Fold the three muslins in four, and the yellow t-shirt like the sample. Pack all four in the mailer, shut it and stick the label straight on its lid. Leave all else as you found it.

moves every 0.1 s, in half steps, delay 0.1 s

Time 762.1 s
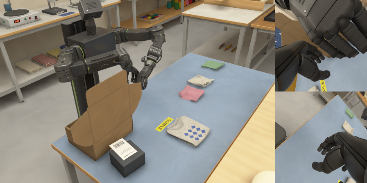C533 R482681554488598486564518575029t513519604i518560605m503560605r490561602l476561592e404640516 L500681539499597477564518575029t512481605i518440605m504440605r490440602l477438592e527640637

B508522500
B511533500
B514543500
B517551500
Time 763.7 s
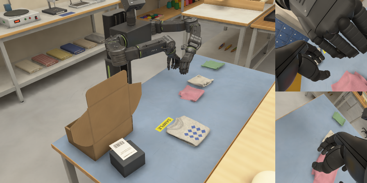C533 R547681592488598486564518575029t513519604i518560605m503560605r490561602l476561592e468640554 L565681577499597477564518575029t512481605i518440605m504440605r490440602l477438592e591640676

hold
hold
hold
hold
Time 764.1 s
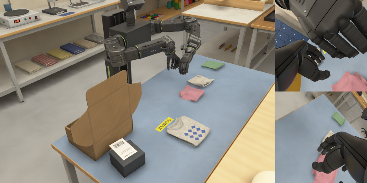C533 R546681591489598486564518575029t513519604i518560605m503560605r490561602l476561592e469640554 L564681576500597477564518575029t512481605i518440605m504440605r490440602l477438592e591640676

hold
hold
R510506505501500499500t500497500i500503500m500503500r500503500l500504500 L508506506503500500500t500503500i500497500m500496500r500497500l500497500
R524514511503500497500 L524514511506500500500
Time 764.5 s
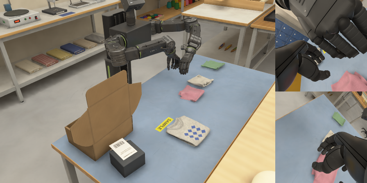C533 R546681591489598486564518575029t513519604i518560605m503560605r490561602l476561592e469640554 L564681576500597477564518575029t512481605i518440605m504440605r490440602l477438592e591640676

R540524517504500496500 L539524515508502500500l500497500
R550530519506500495500 L550530519510502502500
R559538522507500493500 L559538522514502503500
R564544522507502493500 L564542522517502503500
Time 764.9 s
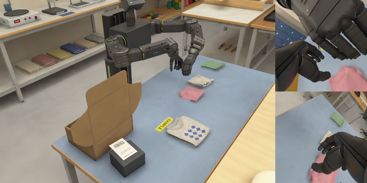C533 R552685594490599489564515575034t513516604i518563605m503563605r490563602l476565592e474643555 L570685578499598482564515575035t512484605i518437605m504436605r490437602l477435592e592644676

R566550518509502492500 L565550516518502502500
R566554512509502489500 L565554511520502501500
R563560506509500489500e546538517 L562558505516502499500e483526464
R559562499506500492500e545538518 L558560500511500498500
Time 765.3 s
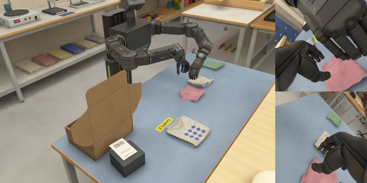C533 R563693596494600494565509575034t513516604i518563605m503563605r490564602l476565592e483649557 L580693581497600491565509575035t512484605i518437605m504436605r490437602l477435592e592650674

R553560495504500493500 L554558496506500495500
R546556493504500493500 L546554493506500495500
R536548491 L533546491
R524538491503500497500 L522536491503500494500
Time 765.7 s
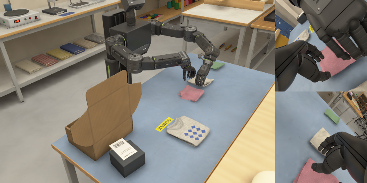C533 R575705596498600499565502576034t513516604i518563605m503563605r490564602l476565592e490656560 L592705581498600499566502575035t512484605i518437605m504436605r490437602l477435592e588655668

R513522493 L511520495
L504508499
R500500500500502497500
hold
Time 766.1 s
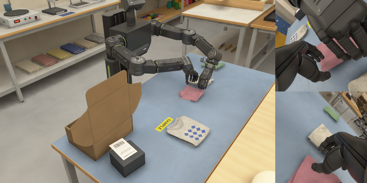C533 R578710595499600500565500576034t513516604i518563605m503563605r490564602l476565592e493660562 L596710580500600500566500575035t512484605i518437605m504436605r490437602l477435592e585658664

hold
R499504501 L499504501
R499510501 L499510501
R500518503 L497518503
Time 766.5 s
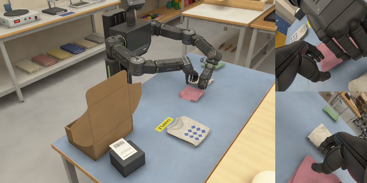C533 R578710595500600500566500575034t513516604i518563605m503563605r490564602l476565592e492660562 L596710579500600500566500575035t512484605i518437605m504436605r490437602l477435592e585658663

R501524501 L498522504
R501526501 L498526504
R501526501 L500526503
R500522503 L499522501
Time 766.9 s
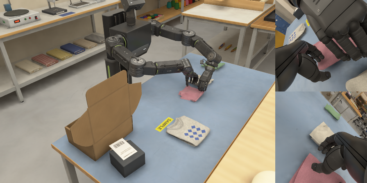C533 R579714595500600500566500575034t513516604i518563605m503563605r490564602l476565592e493662562 L596714579500600500566500575035t512484605i518437605m504436605r490437602l477435592e585660663

R500518503 L499518501
R500510503499498499500
hold
hold
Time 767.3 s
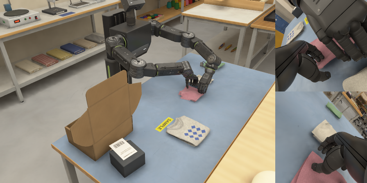C533 R579718595500600500566500575034t513516604i518563605m503563605r490564602l476565592e493664563 L596718579500600500566500575035t512484605i518437605m504436605r490437602l477435592e584663662

R499498501
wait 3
L497498506
hold
hold
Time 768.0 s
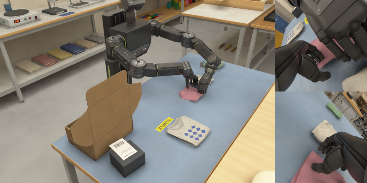C533 R579718595501600500565500576034t513516604i518563605m503563605r490564602l476565592e493665563 L596718579500600500566500575035t512484605i518437605m504436605r490437602l477435592e584663662

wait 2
R499502501 L497500503
R499504501 L497504503
R499506501 L497506503
R499506501 L497506503
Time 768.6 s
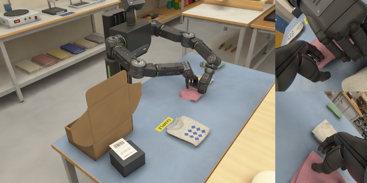C533 R579719595501600500565500576034t513516604i518563605m503563605r490564602l476565592e493665563 L596718580500600500566500575035t512484605i518437605m504436605r490437602l477435592e584663663

R499508501 L497506503
R499508501 L497506503
R499508501 L498506504
R499508501 L498506504
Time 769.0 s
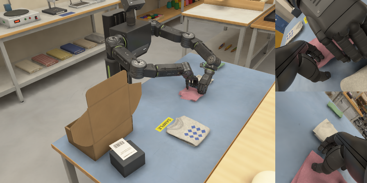C533 R579720595501600500565500576034t513516604i518563605m503563605r490564602l476565592e493666563 L596720580500600500566500575035t512484605i518437605m504436605r490437602l477435592e584663662

hold
Rt500499501 L499506501501500501500
Lm500501500
hold
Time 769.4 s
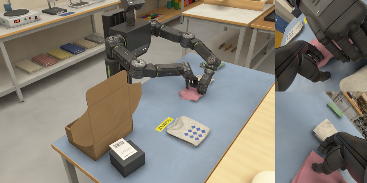C533 R579720595501600499565500576035t512516604i518563605m503563605r490564602l476565592e494666564 L596720580500600500566500575035t512484605i518437605m503436605r490437602l477435592e584664662

R497508500
Li500499501
Lm500500501
Rt501502500i500498500m500498500r500497500l500497500 Lt500497500i500502500m500502501r500503500l500502500
R496508498501500501500t501505500i500496500m500496500r500494500l500495500 L499506501500500500500t500494500i500506500m500504500r500505500l500504500
R494506497i500496500m500496500l500494500 L496506498m500505500l500504500
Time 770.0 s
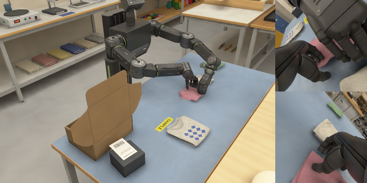C533 R579720595500600499565500576034t512516604i518563605m503562605r490563602l476565592e494666564 L596720580499600500566501576034t512484605i517438606m503437605r490437602l477435592e583664662

R495506494i500496500m500496500r500494500l501495500 L496504498t500495500i500505500m500505500r500505500l500504500
R496506496500500500500t501504500i500496500m500496500r500494500l501495500 L494504497t500495500i500506500m500505500r500505500l500505500
R493506496t500504500i500496500m500496500r500494500l500495500 L496504498t500495500i500506500m500505500r500505500l500505500
R493506496t500503500i500496500m500496500r500494500l500495500 L494504497t500496500i500506500m500505500r500505500l500505500
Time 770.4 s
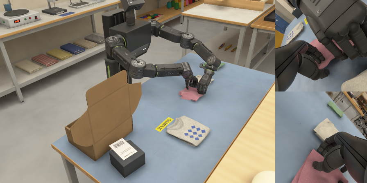C533 R579720594500600499565501576025t512521604i518558605m503558605r490556603l477558592e493666563 L595720579499600499566501575023t512478605i517443606m503442605r490443602l477440592e583664661

R493506496t500503500i500496500m500496500r500494500l500495500 L496506498t500495500i500506500m500505500r500505500l500505500
R496506496t501502500i500496500m500496500r500494500l500495500 L494506497t500495500i500507500m500505500r500505500l500506500
R495506494t501502500i500496500m500496500r500494499l500495500 L496504498t500495499i500507499m500505500r500505500l500505500
R495506494t501502501i500496500m500496500r500494499l500495500 L494506497t500494499i500503499m500505500r500505500l500506500
